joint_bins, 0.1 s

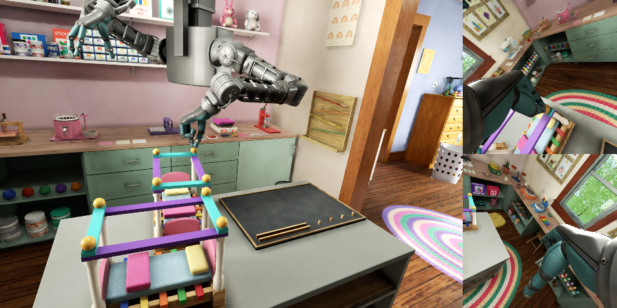R joints 112 15 -91 92 -104 85 -102, 544 49 517, 0 0 -100, 100 0 0, 96, tips 15 -12 123, 21 106 124, 4 106 125, -13 107 122. L joints -12 67 8 113 98 -71 -55, 410 365 250, 0 0 -100, -36 93 0, 0, tips 15 -41 125, 17 -51 125, 7 -44 73, -10 -40 65. Torso joints 603. Base. Camera 1006 909 507, -79 -51 -34, -56 82 6

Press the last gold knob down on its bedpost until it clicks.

128 128 128 128 128 128 128 255 128 128 128 128 128 128 128 128 128 128 128 128 127 129 127 129 125 129 129 2 128 127 128 128 130 128 128 128 127 128 128 127 128 128 128 128
